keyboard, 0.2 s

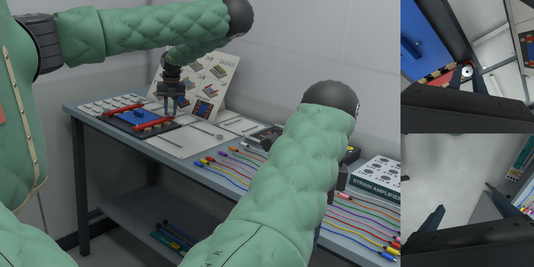R 209 428 637, 0 100 0, 19 0 98, 110. L -86 624 1666, 0 100 0, 100 0 7, 23. Base. Camera 1500, 2 39 92, 100 -5 0

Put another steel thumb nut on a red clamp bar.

L> e22 x11
